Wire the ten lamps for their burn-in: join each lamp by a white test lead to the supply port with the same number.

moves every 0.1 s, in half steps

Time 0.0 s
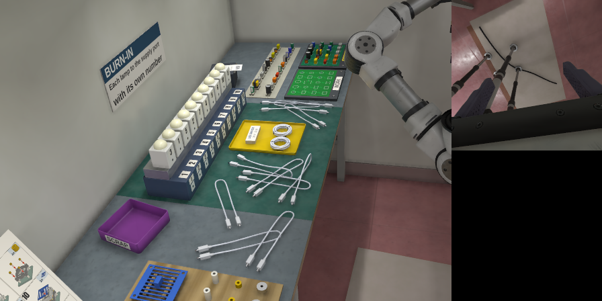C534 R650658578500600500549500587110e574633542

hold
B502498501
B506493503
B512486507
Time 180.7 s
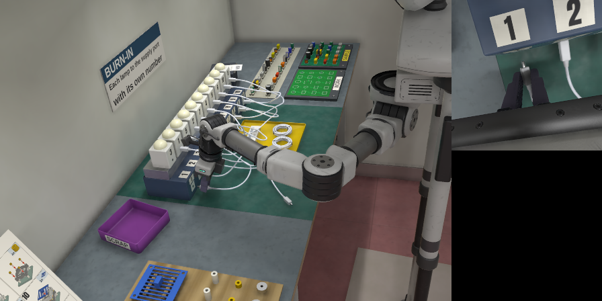C534 R455728539474596509531500595014e535674470

R490500503499500498500
R480500505
R478502506499500498500
R483502506
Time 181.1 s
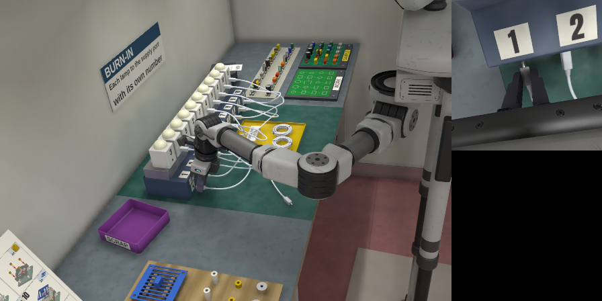C534 R452728540475596508531500595014e533674472

R485500505
R485498505
R480498505
R478500506
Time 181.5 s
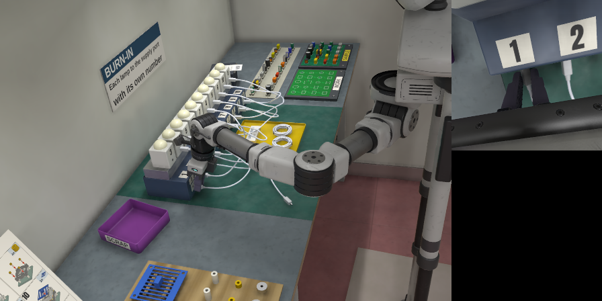C534 R450728540476597508531500595014e530674474

R478500506
R482500504
hold
hold
R490500503
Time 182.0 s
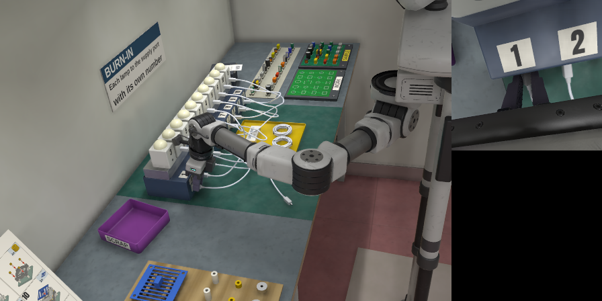C534 R450728541477597507531500595014e529673475

R496500500
R497500499
R500500500
hold
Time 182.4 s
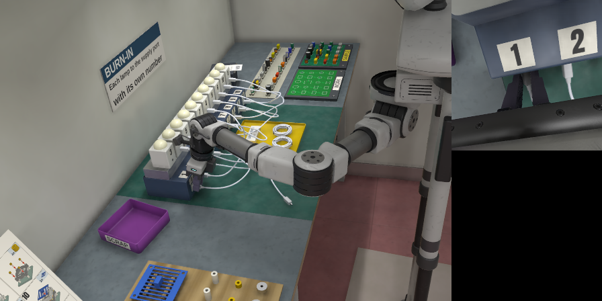C534 R450728541475597508531500595014e530674475

hold
R500500500500500500510
R500500500500500500509
hold
hold
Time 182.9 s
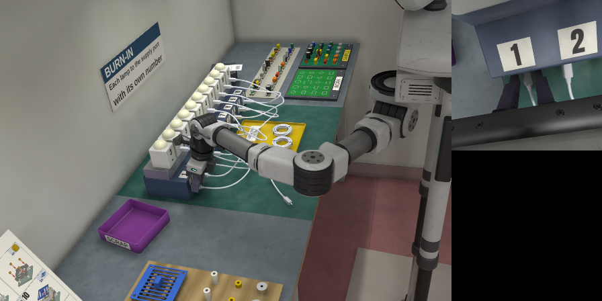C534 R450728541475597508531500595023e530674474

R502496499500500500497
R507476496500498500500e505498496
R519454493500492500500e513484489
R533454486501474497500
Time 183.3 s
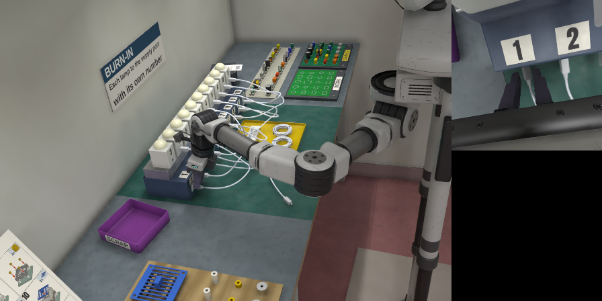C534 R452722540475597507527500596020e533671473

R547468477499454494500
R554480474498440492500
R560486473500434491500
R563488474501432493500
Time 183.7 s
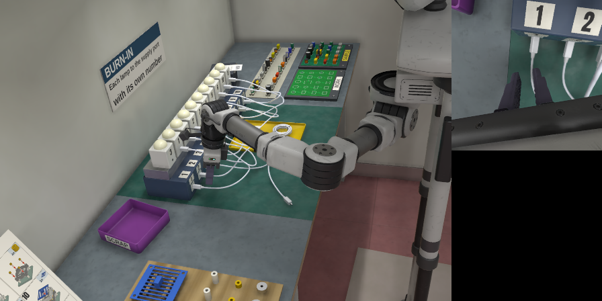C534 R462718535478598498491500600020e536666470

R564492476501432493500
R565496477502432495500
R565500479503430496500
R569502482501430497500
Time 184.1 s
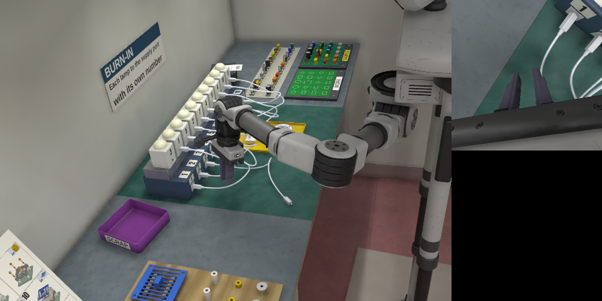C534 R475717530484598490445499583020e542662466

R570506484501432497500
R572508483501432497500e531494481
R573510485502430499500e530496483
R571510485500430500500e530496483
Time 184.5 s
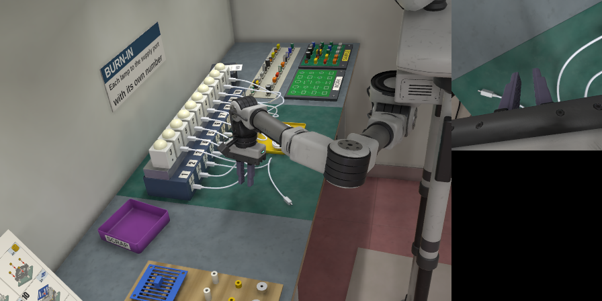C534 R490718526491599485412499548020e548660462

R573510485499430498500e532490484
R573510485499432498500e534492483
R573510486499432498500e535490485
R572510487500432500500
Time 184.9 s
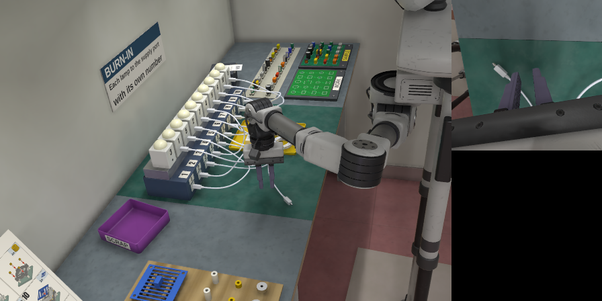C534 R505720523500599483400500501020e555658459

R567510487500434500500
R556508488500446500500
R542506491499460498500
R522502496499478498500
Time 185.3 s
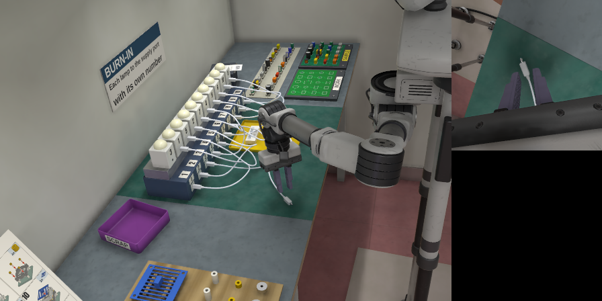C534 R516722521506599484407500463020e563656456

hold
hold
R500500500502500499500
hold
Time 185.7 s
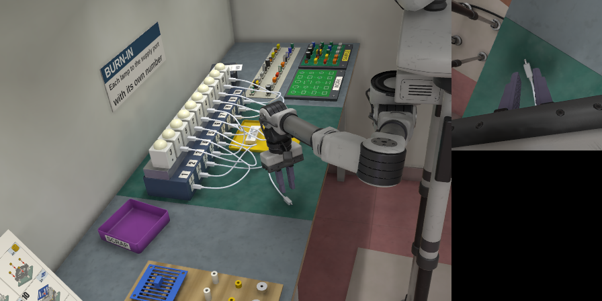C534 R517722520507599485409500459020e564656455

hold
R497520504500496500500
R496540506500492500500
R498548505500492500500
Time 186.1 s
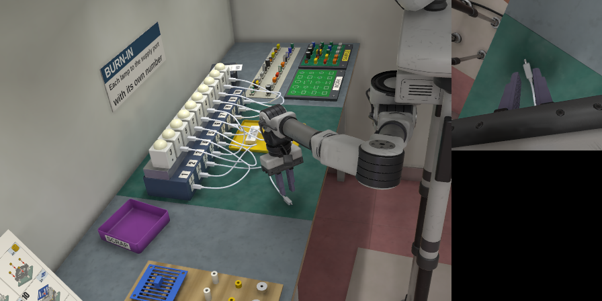C534 R517726521508599485410501457020e562658456

R499542503498492501500
R498534501
R498526501
R500516500
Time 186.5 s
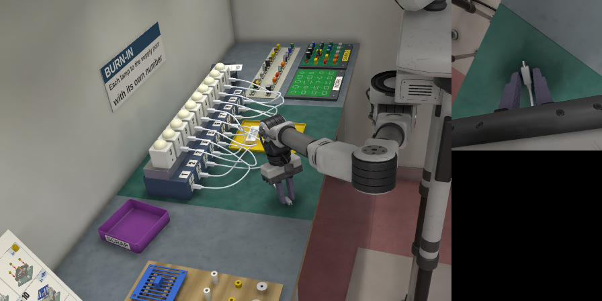C534 R517733522508598484412500453020e560661456

hold
R500500500
R500500500500500500480
hold
hold
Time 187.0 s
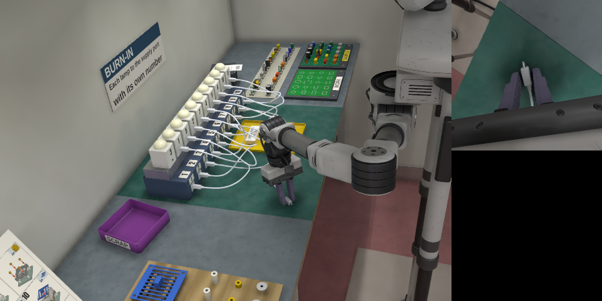C534 R517734522508598484411500453020e560661456

hold
hold
hold
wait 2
R493474499500506500500
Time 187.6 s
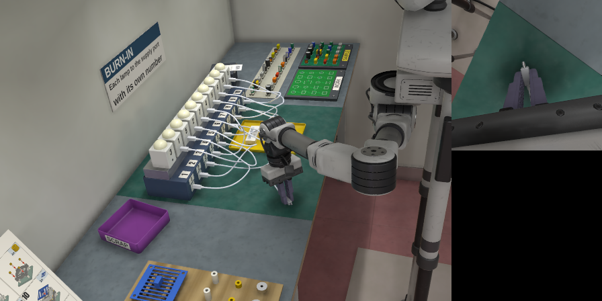C534 R517734522508598484411500453011e560661456

R482446500500516500500
R466432499502530499500
R452438497502544499500
R437448495500554500500
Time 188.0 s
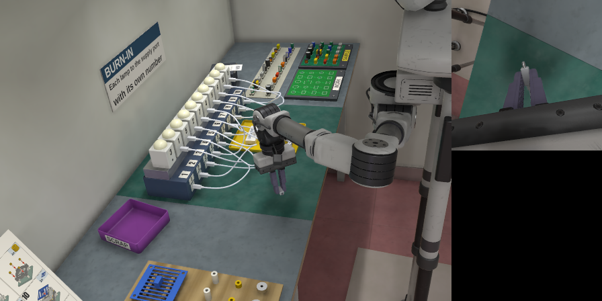C534 R511722521505599484404501472011e559657457

R431456496501562502500
R430462498501564502500
R430466498500564500500
R430470503498566501500
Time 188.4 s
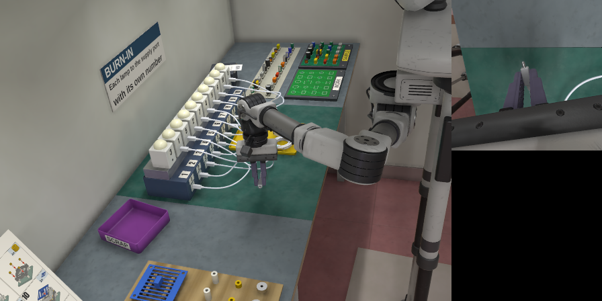C534 R496714521498599483401500516011e554656460

R431472509501566502500
R431474514501566502500
R433476517500564500500
R433478522500564500500
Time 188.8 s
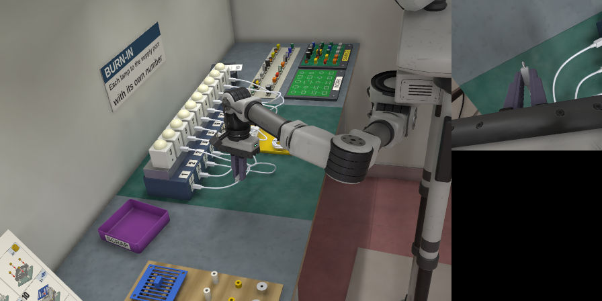C534 R482708523490599486419500558011e547657464

R432482524501564502500
R433484526501566502500
R434484528498566501500
R434486530498566501500
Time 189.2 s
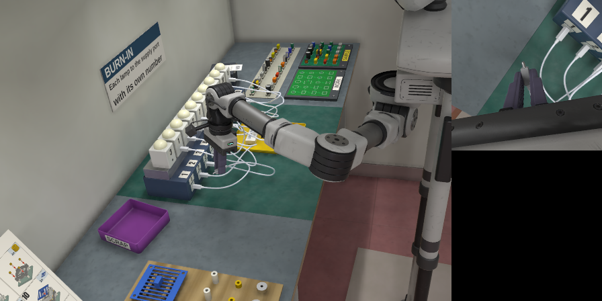C534 R469705529485599492453500589011e539659469

R435488532500564500500
R436492533501564502500
R435494536501564502500
R434498539501564502500
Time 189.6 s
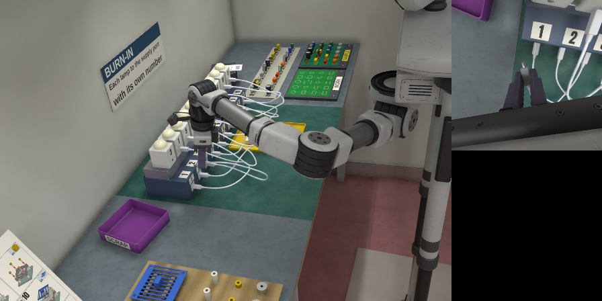C534 R455703536483599500497500600011e531661476

R436502538500560500500
R440506532498544501500
R447506524499526503500
R467504514
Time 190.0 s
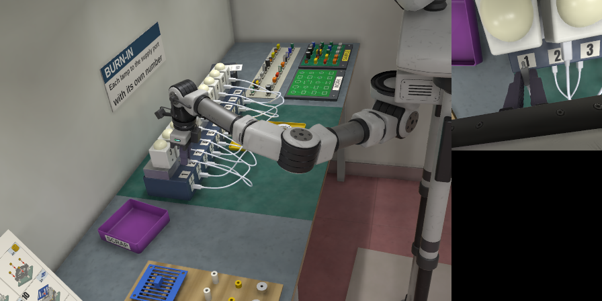C534 R443704543484599505529500596011e523663486

hold
R500498500500500500500
hold
hold
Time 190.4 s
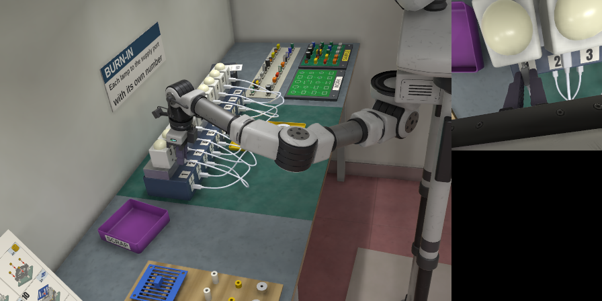C534 R442704543484599505531500595011e522664487

R496500500
R492500502501500502500
R490500503
R490500503
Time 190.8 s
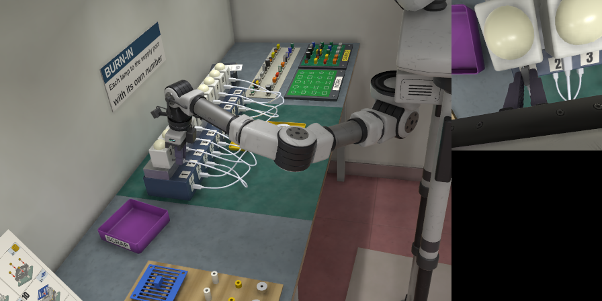C534 R440704543483598506531500595011e521664487

R488500503
R485500505
R482500504
R480500505
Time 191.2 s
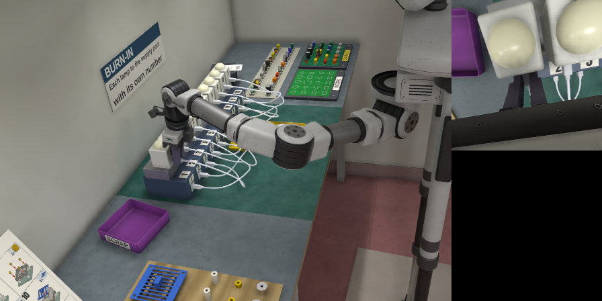C534 R439704544484599505531500595011e520664490

R480500505
R484500503
R484500503
hold
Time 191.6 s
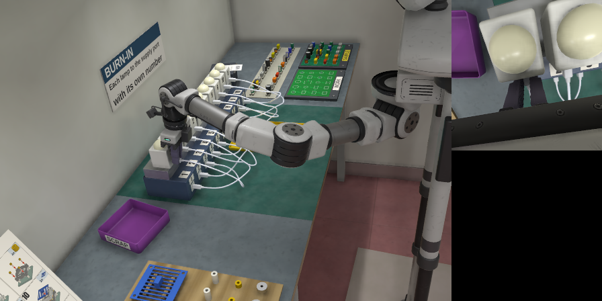C534 R438704544485599505531500595011e519664491

R490500503
R496500500
R497500499
R499500498
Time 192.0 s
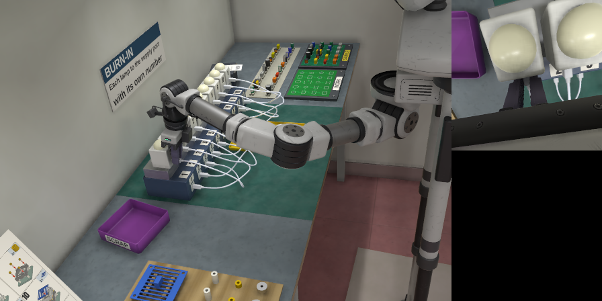C534 R438704544484598506531500595011e520664490

hold
hold
R500500500500500500510
R500500500500500500509
hold
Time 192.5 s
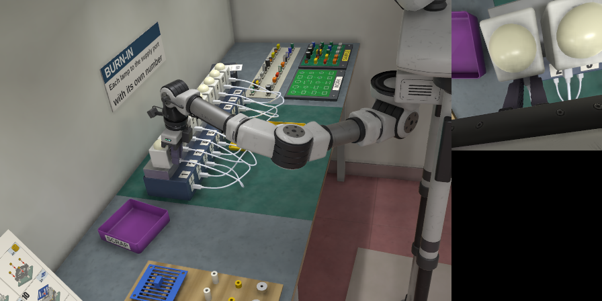C534 R438704544483598506531500595019e520664490

hold
R502496499
R509474500
R519452502
